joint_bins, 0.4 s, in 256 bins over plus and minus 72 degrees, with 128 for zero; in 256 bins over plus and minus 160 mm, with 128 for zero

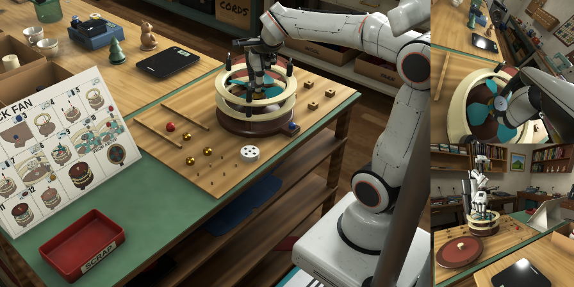R joints 6 -11 114 -38 53 26, 563 -97 138, 1 -1 -100, 83 -56 1, 23, tips 21 35 176, 22 98 178, 9 62 96, -14 57 86, -30 57 78. Torso joints 305. Base. Camera -240 860 883, 56 -54 -62, -71 -70 -3

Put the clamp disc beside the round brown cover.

128 127 124 128 133 124 16 128 128 128 128 128 128 128 129 124 127 129 125 127 129 125 128 128 128 128
